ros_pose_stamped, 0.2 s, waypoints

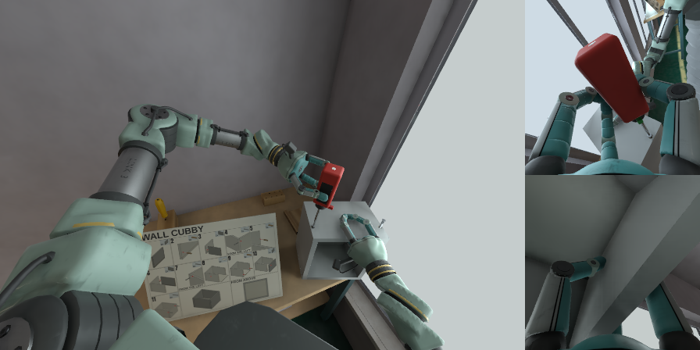R 555 -23 1057, 82 58 0, 0 0 100, 7, tips 0 -18 145, 4 7 145, -5 7 143. L 478 49 1218, -23 -96 -17, -97 24 -1, 29, tips 0 39 145, 4 -13 140, -5 -13 140. Base. Head 28 36. Camera 103 41 1505, 71 38 -59, 47 -88 0
right_pose: {position: {x: 0.5549, y: -0.0226, z: 1.0574}, orientation: {x: 0.325, y: 0.628, z: 0.628, w: 0.326}}
right_gripper: {position: 0.0071}
right_thumb: {thumb_x: 0.0000, thumb_y: -0.0181, thumb_z: 0.1446}
right_index: {index_x: 0.0037, index_y: 0.0069, index_z: 0.1447}
right_middle: {middle_x: -0.0050, middle_y: 0.0072, middle_z: 0.1426}
left_pose: {position: {x: 0.4783, y: 0.0494, z: 1.2183}, orientation: {x: 0.470, y: -0.605, z: 0.400, w: 0.503}}
left_gripper: {position: 0.0289}
left_thumb: {thumb_x: 0.0000, thumb_y: 0.0390, thumb_z: 0.1455}
left_index: {index_x: 0.0038, index_y: -0.0135, index_z: 0.1404}
left_middle: {middle_x: -0.0050, middle_y: -0.0135, middle_z: 0.1395}
base: {forward: 0.0000, left: 0.0000, turn_left: 0.000}
head: {pan: 0.488, tilt: 0.629}

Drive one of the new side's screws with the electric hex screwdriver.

right_pose: {position: {x: 0.5557, y: -0.0223, z: 1.0573}, orientation: {x: 0.325, y: 0.630, z: 0.627, w: 0.324}}
right_gripper: {position: 0.0504}
right_thumb: {thumb_x: 0.0000, thumb_y: 0.0207, thumb_z: 0.1146}
right_index: {index_x: -0.0364, index_y: -0.0211, index_z: 0.0894}
right_middle: {middle_x: 0.0327, middle_y: -0.0187, middle_z: 0.0945}
left_pose: {position: {x: 0.4772, y: 0.0491, z: 1.2161}, orientation: {x: 0.464, y: -0.610, z: 0.393, w: 0.508}}
left_gripper: {position: 0.0281}
left_thumb: {thumb_x: 0.0000, thumb_y: -0.0091, thumb_z: 0.1192}
left_index: {index_x: -0.0264, index_y: 0.0152, index_z: 0.1019}
left_middle: {middle_x: 0.0248, middle_y: 0.0140, middle_z: 0.1039}
